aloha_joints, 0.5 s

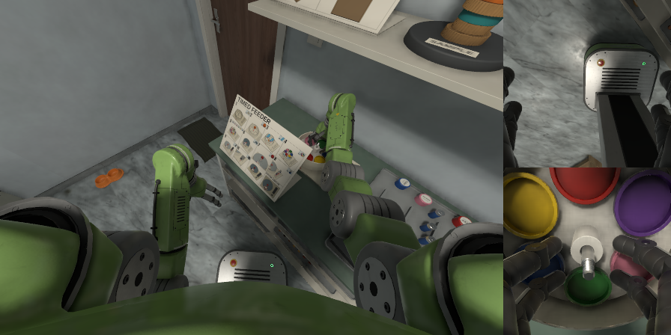R joints 11 51 -4 56 136 127 79, 661 -303 68, 2 1 -100, 70 71 2, 45, tips 19 -30 147, 18 31 147, -18 30 147, -18 -30 147. L joints 3 -64 90 91 111 159 -163, 325 212 129, 0 0 -100, 0 -100 0, 126, tips 18 74 147, 18 -74 147, -18 -74 147, -18 74 147. Torso joints 699. Base. Camera 102 4 731, 53 3 -85, 6 -100 0
[0.060, -1.124, 1.576, 1.584, 1.932, 2.767, -2.840, 1.00, 0.018, 0.074, 0.147, 0.018, -0.074, 0.147, -0.018, -0.074, 0.147, -0.018, 0.074, 0.147, 0.184, 0.888, -0.077, 0.983, 2.369, 2.211, 1.382, 0.36, 0.019, -0.030, 0.147, 0.018, 0.031, 0.147, -0.018, 0.030, 0.147, -0.018, -0.030, 0.147, 0.699, 0.000, 0.000, 0.000]

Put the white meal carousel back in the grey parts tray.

[0.060, -1.122, 1.576, 1.581, 1.931, 2.767, -2.840, 1.00, 0.018, 0.074, 0.147, 0.018, -0.074, 0.147, -0.018, -0.074, 0.147, -0.018, 0.074, 0.147, 0.183, 0.900, -0.082, 0.968, 2.376, 2.198, 1.390, 0.07, 0.019, -0.021, 0.147, 0.018, 0.020, 0.147, -0.018, 0.013, 0.147, -0.018, -0.013, 0.147, 0.699, 0.000, 0.000, 0.000]
